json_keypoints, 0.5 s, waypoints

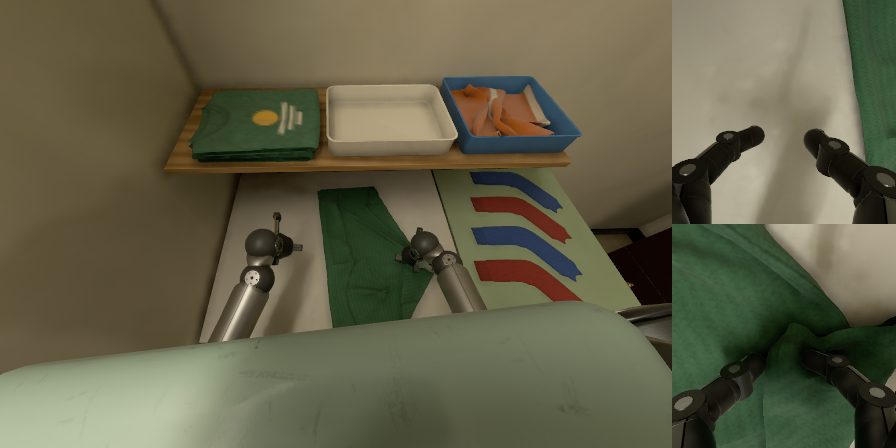R 416 -320 774, 15 -14 -98, -29 -95 9, 28, tips 0 -24 145, 23 102 129, 0 22 147, -23 98 134. L 473 120 891, 41 -7 -91, -18 -98 -1, 30, tips 0 25 145, 23 -103 129, 0 -23 146, -23 -102 129. Base. Head -6 59. Camera 120 -9 1596, 51 -6 -86, -11 -99 0
{"right": {"points": [397.9, -303.8, 891.9, 423.0, -297.4, 772.3, 409.1, -343.0, 776.5], "thumb": [0.0, -23.8, 144.8], "index": [23.0, 101.6, 129.5], "middle": [0.0, 21.8, 146.8], "ring": [-23.0, 97.6, 133.5]}, "left": {"points": [424.0, 128.2, 1000.5, 468.3, 94.9, 891.1, 477.6, 144.5, 891.4], "thumb": [0.0, 25.0, 144.9], "index": [23.0, -102.6, 129.2], "middle": [0.0, -23.1, 146.3], "ring": [-23.0, -102.3, 129.5]}, "base": [0.0, 0.0, 0.000], "head": [-0.110, 1.026]}

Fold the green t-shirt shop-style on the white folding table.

{"right": {"points": [398.9, -301.0, 892.3, 421.2, -303.2, 773.5, 412.6, -331.6, 776.2], "thumb": [0.0, -14.9, 144.8], "index": [23.0, 102.2, 128.8], "middle": [0.0, 11.2, 146.9], "ring": [-23.0, 102.0, 129.2]}, "left": {"points": [424.2, 128.3, 1000.3, 468.5, 95.2, 891.0, 477.8, 144.5, 891.3], "thumb": [0.0, 24.7, 144.9], "index": [23.0, -102.6, 129.3], "middle": [0.0, -23.0, 146.4], "ring": [-23.0, -102.5, 129.3]}, "base": [0.2, 0.0, 0.000]}
